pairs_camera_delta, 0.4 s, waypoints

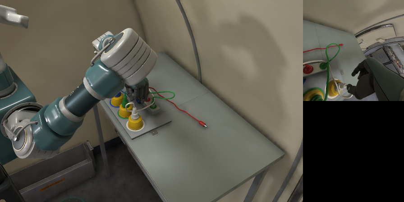R -52 -7 975, -3 82 57, 93 23 -29, 14, tips 15 27 124, 15 67 126, 7 44 74, -10 41 65, -21 39 59. Base. Camera 794, 0 -74 -67

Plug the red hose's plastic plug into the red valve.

position x=+99 y=-22 z=-9 rotation rx=-8.9 ry=-16.6 rz=-17.2 thumb thumb_x=+0 thumb_y=-1 thumb_z=+1 index index_x=+0 index_y=-1 index_z=+0 middle middle_x=+0 middle_y=+0 middle_z=+0 ring ring_x=+0 ring_y=-1 ring_z=+1 little little_x=+1 little_y=+0 little_z=+0 | base forward=+0 left=+0 turn_left=+0.0
